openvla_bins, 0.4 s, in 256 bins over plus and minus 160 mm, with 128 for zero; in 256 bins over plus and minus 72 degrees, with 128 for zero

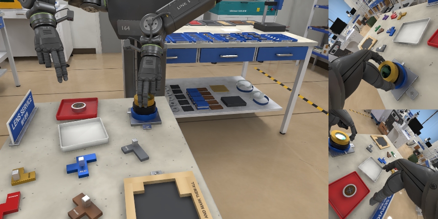R -284 -103 673, -3 88 47, 48 43 -76, 81, tips 12 -10 103, 20 88 105, 5 90 106, -8 34 56, -18 33 50. L -57 -36 727, -4 88 48, 5 -48 88, 65, tips 13 -1 105, 20 -78 105, 6 -78 105, -8 -33 55, -18 -33 50. Base. Camera 381, 3 -88 -47

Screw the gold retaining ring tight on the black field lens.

127 128 128 128 128 128 255 128 128 128 128 128 128 128 128 128 128 128 128 128 128 128 127 128 129 130 75 99 184 128 124 128 128 132 128 128 132 128 128 128 128 128 128 128 128 128 128
